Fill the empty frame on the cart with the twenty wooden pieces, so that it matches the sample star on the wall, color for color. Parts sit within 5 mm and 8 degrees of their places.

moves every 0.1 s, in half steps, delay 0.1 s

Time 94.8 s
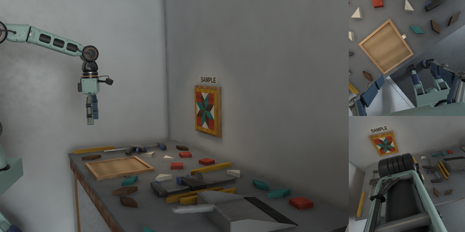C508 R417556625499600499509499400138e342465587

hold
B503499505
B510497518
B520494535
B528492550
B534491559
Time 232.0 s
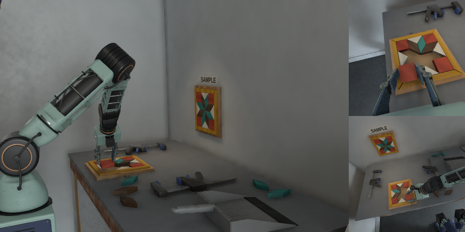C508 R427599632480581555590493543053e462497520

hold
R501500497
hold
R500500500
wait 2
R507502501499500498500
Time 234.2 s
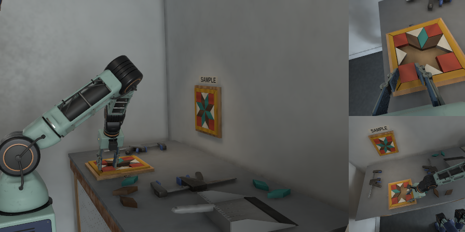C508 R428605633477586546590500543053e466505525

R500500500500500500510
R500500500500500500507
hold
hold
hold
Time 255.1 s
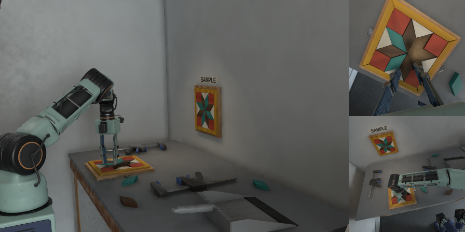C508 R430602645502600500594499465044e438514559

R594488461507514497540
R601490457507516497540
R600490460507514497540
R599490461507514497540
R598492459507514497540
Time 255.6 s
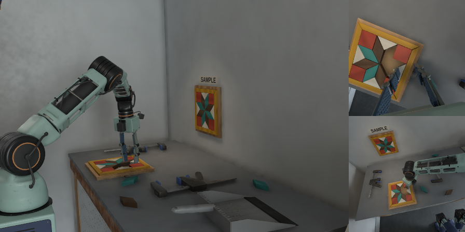C508 R459598634506600508588499452059e451503542

R601490457508516494540e534486449
R600492458508516494534e531490453
R599492461506514495500
R600492460506514495500
R601496457506516495500
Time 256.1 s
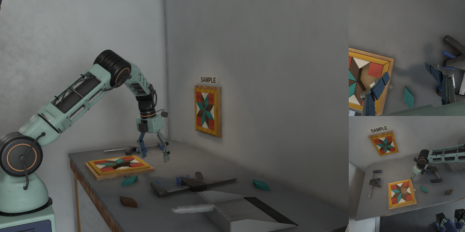C508 R483596623511598514581499441114e458500532

R600498458508516494500
R602500459507516492500
R600502460506514493500
R600504458506514493500e527514472
R600506458507516492500
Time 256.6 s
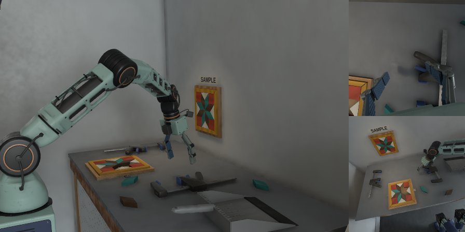C508 R511595612518597518571499430114e464501523

R600506458507516492500
R598508459506516493500
R601510457506516493500
R602510459505516491500
R600510458505514491500
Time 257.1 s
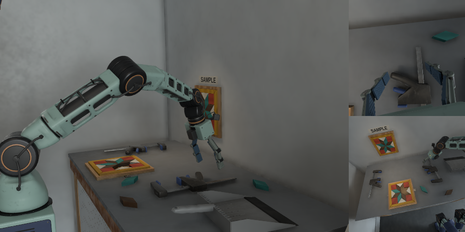C508 R542598599528594520559500419114e472509517

R598508459507514490500
R601508455507516490500
R598510459505516491500e527550496
R598512459505516491500
R592512461505514491500
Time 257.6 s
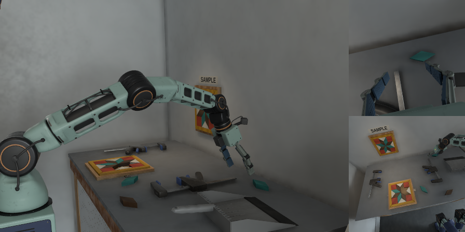C508 R566600588537591520548500412114e478519515

R573518468503510492500
R546524481502508495500
R523516492
hold
hold
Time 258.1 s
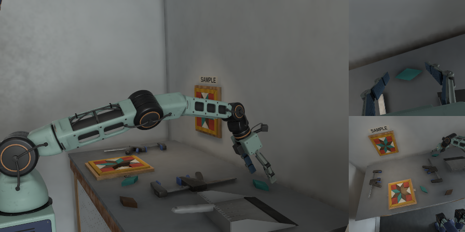C508 R583604581542589519540501408114e482531517

R499500503499500498500
hold
hold
hold
R495502498500498500500
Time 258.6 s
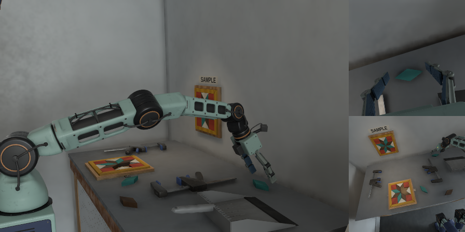C508 R583604581543588519540500408114e482531518

R489506496500496500500
R491510495
R497514499
R498518501
R500518500
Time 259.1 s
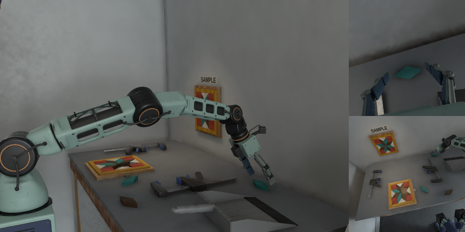C508 R581607581543588519542500409114e482529516

R500512500
R501504502500500500477
R500502500
R500502500
hold
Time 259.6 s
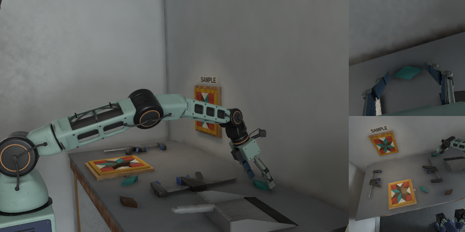C508 R581609581543588519542500409106e482530516

hold
hold
hold
R500490500
R495480503
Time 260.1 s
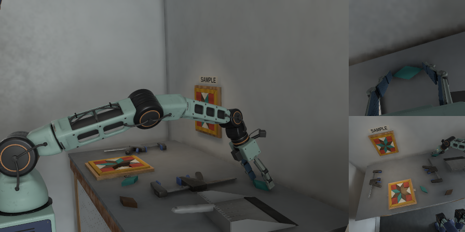C508 R581609581543588519542500409099e482530516

R474466514500494500500
R452460529500486500500
R429464542501482502500
R415474549501478502500e482444480
R409484551501476502500
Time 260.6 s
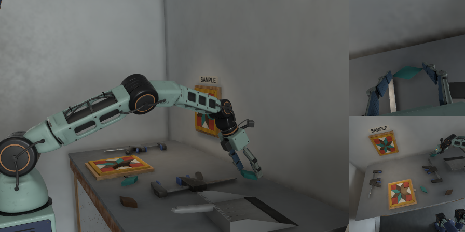C508 R566600589540588525553500415099e478516512

R406488555504474503500
R407492556502476504500
R407494552501476502500
R407494552501476502500
R408492554501476502500
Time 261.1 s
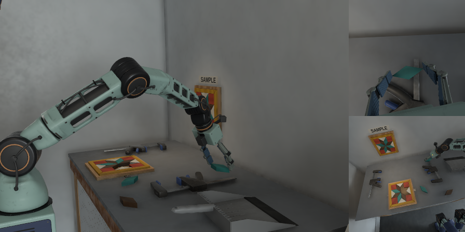C508 R543598602533588534569502428099e473507511

R408492554501476502500
R405494553502474504500e491490504
R405492553502476504500e494494505
R407494552501476502500
R410496553501476502500
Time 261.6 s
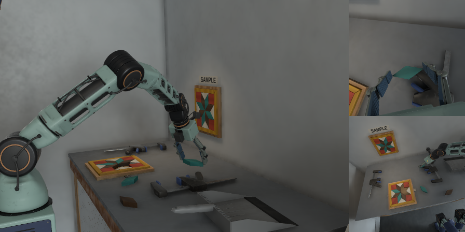C508 R515596619522588542585503448099e468501514

R407498552501476502500
R407500552501476502500
R409502551501476502500
R408504554502474504500
R409504551501476502500e497516528
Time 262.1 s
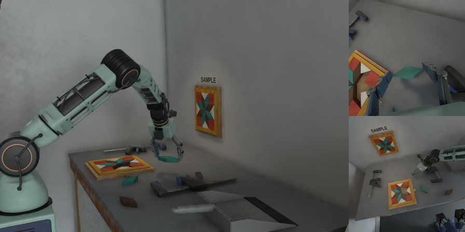C508 R492596632512588546594505467099e465501520

R407504552501476502500
R405504553501476502500
R409502551501476502500
R406504550501476502500
R409506551501478502500
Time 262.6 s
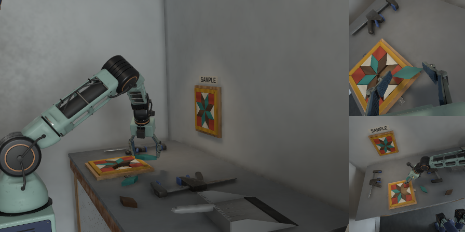C508 R466597646499588547599506490099e463505529

R416506548501480502500
R434514537501482502500
R458520524501488502500e502528523
R479514512
R495506503
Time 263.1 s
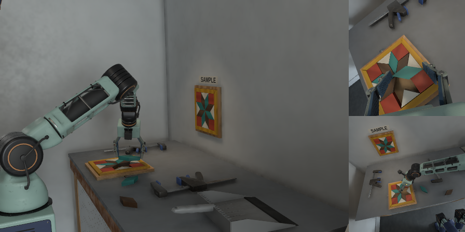C508 R449601656490588546600508505099e460512540

hold
hold
hold
hold
R497506499497498499500
R496512500496498497500
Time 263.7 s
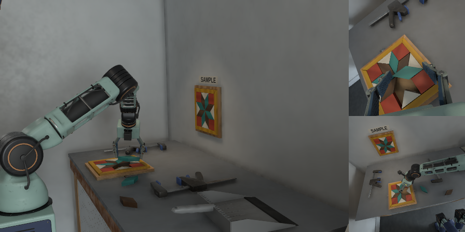C508 R448601656490588547600508505099e461512540

R496514500
R499510498
R506506499
R511504499
R508508498499500498500
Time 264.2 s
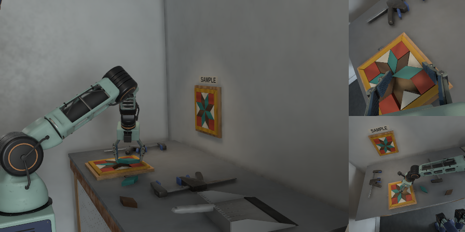C508 R449604656491589545600507506099e460513541

R502510499500500496500
R497512499499500489500
R496510500500500487500
hold
hold
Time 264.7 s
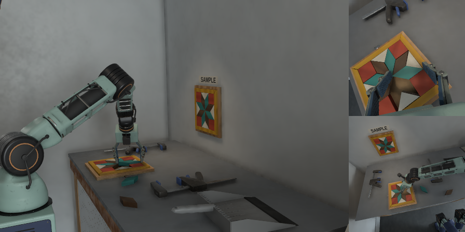C508 R449606656498589546600499506099e457511543

R500500500500500500500
hold
R500500500500500500510
R500500500500500500507
hold
hold
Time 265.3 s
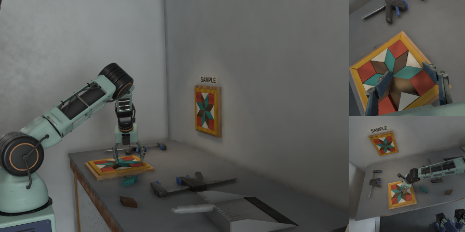C508 R449607656498589546600499506106e457511543

hold
hold
R500490500
R500480496
R504472470496498500500
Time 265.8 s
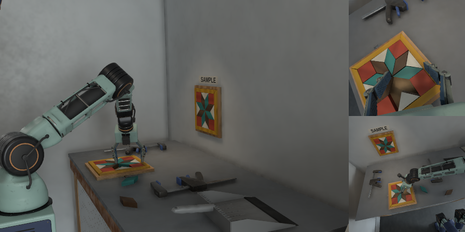C508 R449606656498589546600499506106e457510543

R506470438491494500500
R512478413488492499500
R512488397487490500460e521466431
R515492389487490500460e521468426
R515492389486490498460e515468427
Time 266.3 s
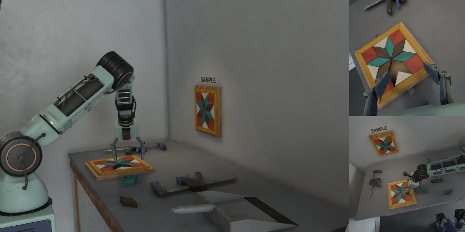C508 R451599638497592539599499511103e459501530

R514492388484490499460e509468430
R515494389484490499472e504470432
R516496391484490499500e500472434
R515498389484490499500e497474433
R514502388484490499500e494476435
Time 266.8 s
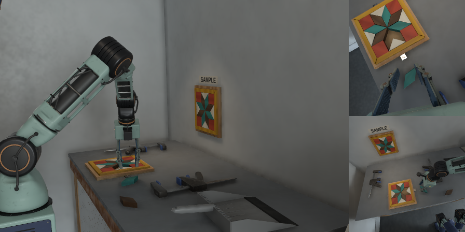C508 R455597608496596527598499520051e461492510

R515504389485490496500e490478436
R514506392485490496500
R514510388483490497500
R515510389485490496500
R517510389485490496500
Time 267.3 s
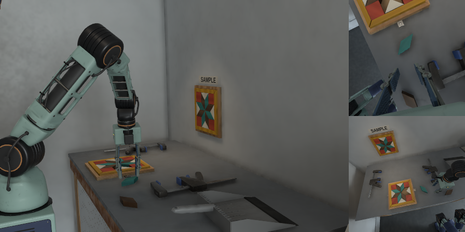C508 R459598577497599513596499529051e457485492

R516510391485490496500e477486445
R514512401486490498500
R510518422488494499500
R507522448492496497500
R503516474
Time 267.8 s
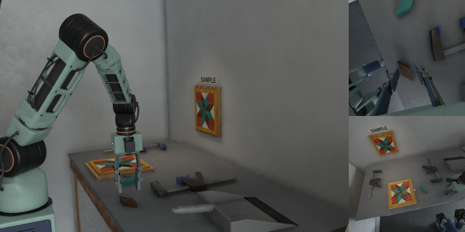C508 R462601550499600502593500537051e450481478

hold
hold
R500500500
hold
hold
hold
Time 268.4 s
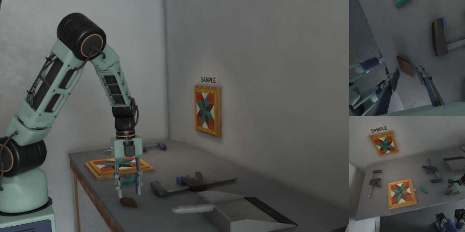C508 R463603546500600500592500538051e450480477

R496510500
R492518497
R493520499
R498516501
R500512500
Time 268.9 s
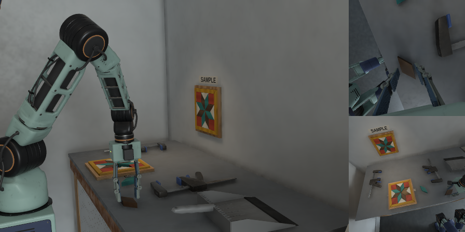C508 R461607546500600500592500538051e451481479

R502506499500500500477
hold
R501502502
hold
hold
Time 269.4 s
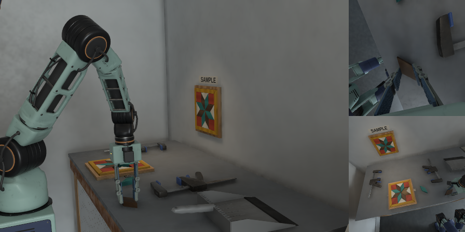C508 R461608546500600500592500538038e452481479

R500492500
R498482505
R494474529498500501500
R489472558497500504500e518510534
R488476583495498504500e532520555
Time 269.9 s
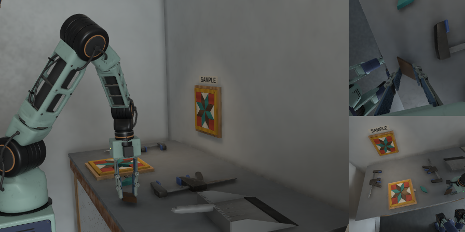C508 R460603553499600499592501538037e452482482

R485480595497498504500e536526572
R483484601497500504500e532528578
R483484601497500504500e526532580
R483484601497498504500
R485486600497498504500
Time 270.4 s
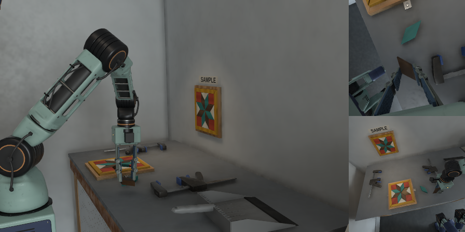C508 R457599577496600495592506539037e460488500

R485488600499498503500
R486492602499498503500
R485496600497498504500e503550587
R484498602497498504500e498558591
R486502602497500504500
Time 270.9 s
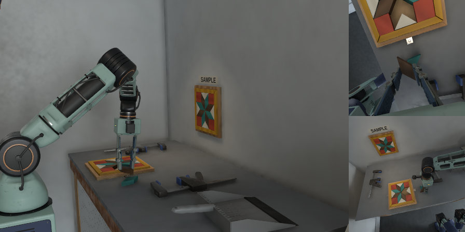C508 R453596605492599491591511541037e462500524

R485502600499500503500
R485504604499498503500
R486504599499498503500
R488504587499498503500
R492504572498498501500
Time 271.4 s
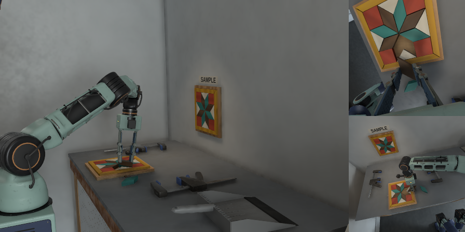C508 R448597635488598487589516542037e450522556

R494506562500500500500
R495514551500500500500
R496520535
R498516519500500500500e436560538
Re464536521
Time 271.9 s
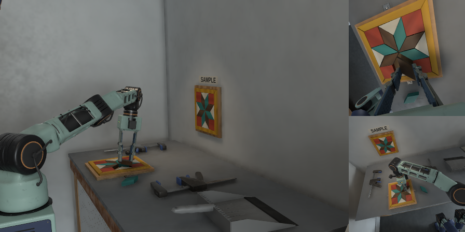C508 R446600646487598486589518542037e434537570

hold
R502500499
R500500500
hold
hold
hold
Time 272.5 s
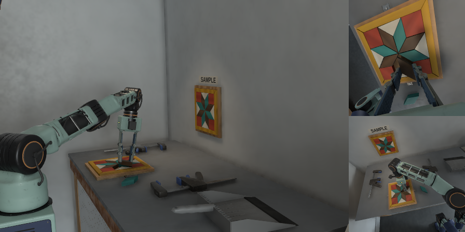C508 R446600647487598486589518542037e429542573

hold
hold
hold
R500498500
R500496500
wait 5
Re485510507
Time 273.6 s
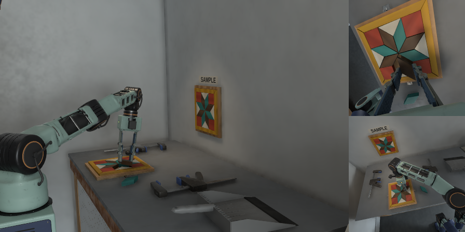C508 R446600647487598486589517542037e429542573

Re474520510
R497502499499500498500
hold
hold
hold
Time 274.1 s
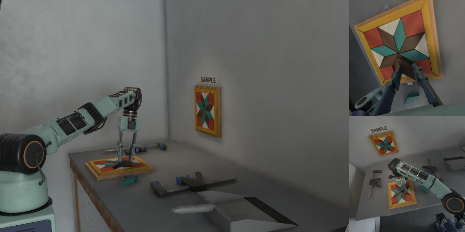C508 R446600647488598486589517542037e425545575

hold
R501498502e516486492
Re527478487
R500498500
hold
hold
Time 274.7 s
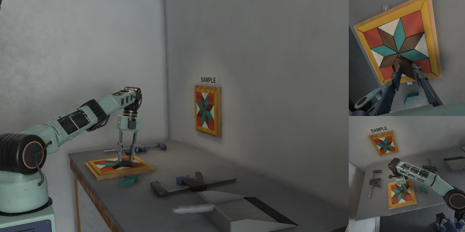C508 R446600647488598486589517542037e429542573

hold
hold
hold
R498500501
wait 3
Re511494495
hold
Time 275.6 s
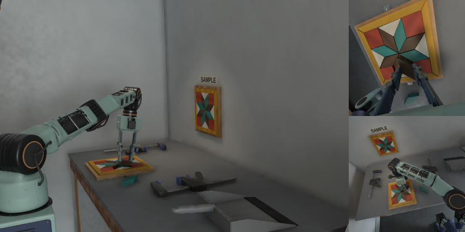C508 R446600647488598486589517542037e429541573

hold
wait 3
R500500500
hold
hold
R502500499
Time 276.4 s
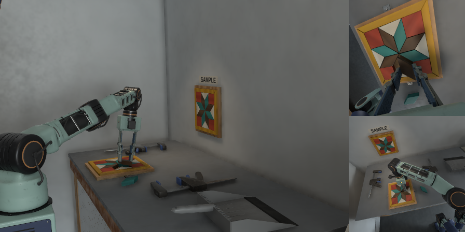C508 R446600647488598486589517542037e429541573

R503500496 B500502500
R505500491 B500504500
R506498489e553462467 B500507500
R508498483e545464468 B500509500
R507498481501500502500 B500511500
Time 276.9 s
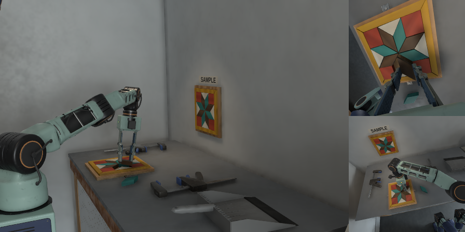C508 R446600646488598486589517542037e437535570

R510500478 B500512500
R511498477 B500513500
R512498474 B500514500
R513498472 B500515500
R512500473 B500515500
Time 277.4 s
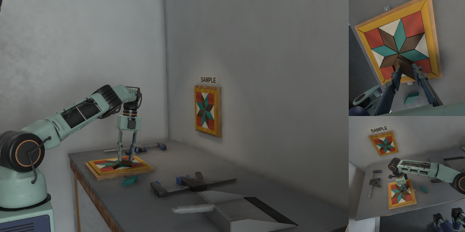C508 R446600646488598486589517542037e444528569

R512498474 B500516500
R512500474 B500515500
R512500474 B500514500
R511498475 B500513500
R510498480 B500511500
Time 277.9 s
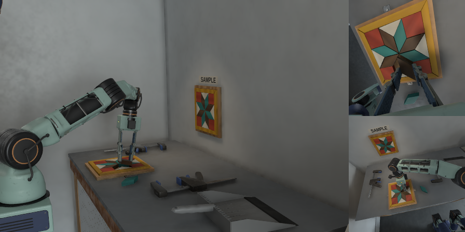C508 R446600646488598486589517542037e447523569

R509500482 B500509500
R507500486 B500508500
R504500489 B500506500
B500504500
R501498497
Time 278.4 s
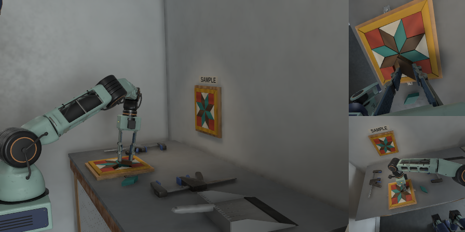C508 R446600647488598486589517542037e448521569

hold
hold
R500502504
R502504508
R501506506
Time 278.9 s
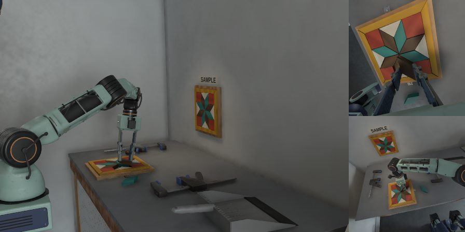C508 R446600647487598486589517542037e447521570

R501506502
R502508499499500498500
R502510499
R501506502
R502504504
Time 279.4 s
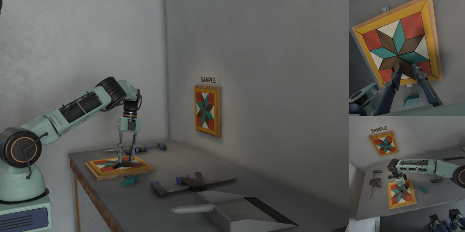C508 R446602648488598485589517542037e447522571

R501506502505500496500
R497510499511500490500
R496510495519500484500
R495510494522500481500
R497504495514500487500
